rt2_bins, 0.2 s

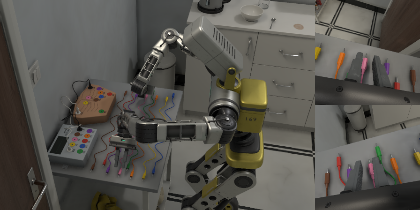R 437 -267 53, -4 -75 -66, -100 8 -3, 21. L 462 252 48, 4 74 -67, 100 -4 2, 21. Base. Camera 135 1433 1436, 11 -75 -65, -99 -15 1

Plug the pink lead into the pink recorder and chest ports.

0 128 128 120 123 133 131 207 128 128 122 134 131 126 207 128 128 128
